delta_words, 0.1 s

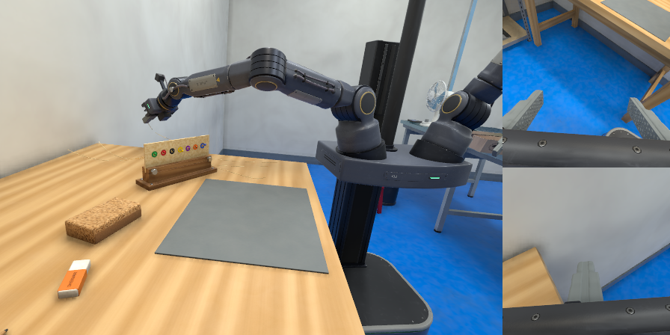R -373 185 1050, -69 57 45, 55 0 84, 0. L 650 139 628, -69 60 -39, -55 -10 83, 110. Camera 1077, 2 31 95, 100 -7 0

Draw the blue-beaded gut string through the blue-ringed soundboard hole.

R left 3 away 4 L tipaway 0
